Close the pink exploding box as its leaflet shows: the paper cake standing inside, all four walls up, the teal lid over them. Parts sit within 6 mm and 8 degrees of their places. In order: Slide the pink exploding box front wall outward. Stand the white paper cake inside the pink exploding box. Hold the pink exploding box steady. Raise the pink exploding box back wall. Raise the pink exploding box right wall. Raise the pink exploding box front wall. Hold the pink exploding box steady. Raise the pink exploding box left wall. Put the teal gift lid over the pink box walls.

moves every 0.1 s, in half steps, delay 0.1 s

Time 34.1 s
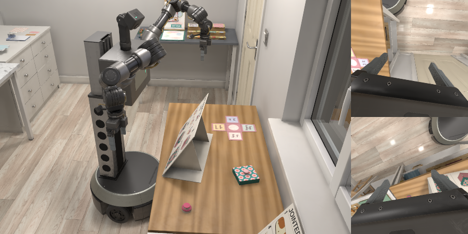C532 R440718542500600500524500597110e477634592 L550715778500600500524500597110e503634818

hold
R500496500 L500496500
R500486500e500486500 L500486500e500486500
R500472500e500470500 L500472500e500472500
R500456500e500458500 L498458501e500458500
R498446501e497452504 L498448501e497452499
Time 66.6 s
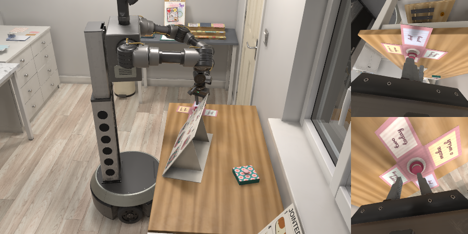C532 R548768710507599510413501550025e537664653 L542763734474574438592500461000e513686812

R601494490487468507500e492490560
R595498492487470505500e487514565 L497512488500496500500
R579512493489474505500e482544562 L495536470500488500500
R556532493492482502500e482556554 L491556455500480500500
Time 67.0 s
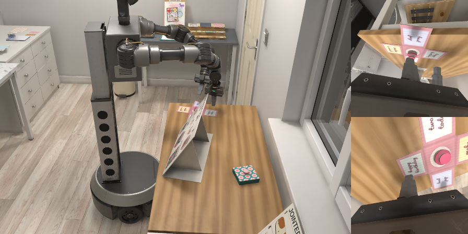C532 R567768708501600503405500530000e535667665 L541764733475574438593500463000e513688812

R534550494e481566542 L492564449500478500500
R516556496e483562531 L490554451502482500500
R503546497500500498500e486548518 L492540457502490500500
R500532498e493530512 L493526471
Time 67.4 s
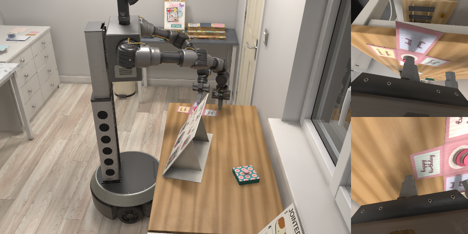C532 R574777707499600500403499524000e532678672 L540776723483575436597500475000e511698807

R500522500 L497518486
R498518500 L497516497
R499512502 L500512500
R498508500 L500510500
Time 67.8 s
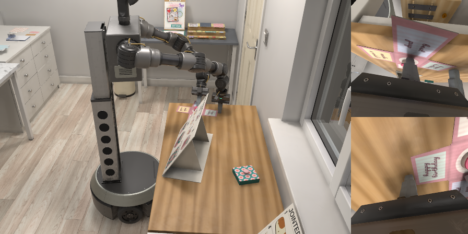C532 R573781707500600500403500524000e531681673 L539779721483575435597500475000e511700805

R498506500
hold
hold
R498504500
R496502501
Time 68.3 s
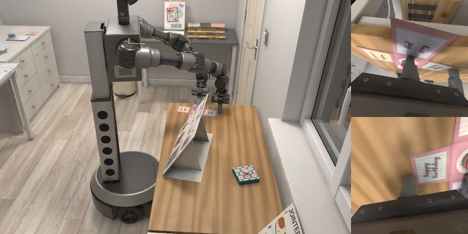C532 R573781707501600500403501524000e531681673 L539779721484574435597500475000e511700805

R492502502
R488500503
hold
hold
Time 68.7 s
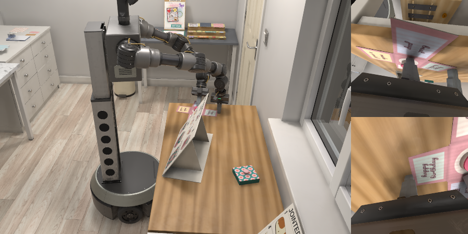C532 R572781707501600500403501524000e531681672 L539779721483574435597500475000e511700805

hold
R496500501
R496498501
R494492501
R494484501
R492476502
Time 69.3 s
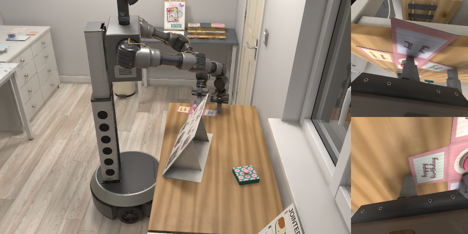C532 R572780707501600500403501525000e532679671 L539779721483574435597500475000e511700805

R491472504
R487470505
R485468506
R481468507
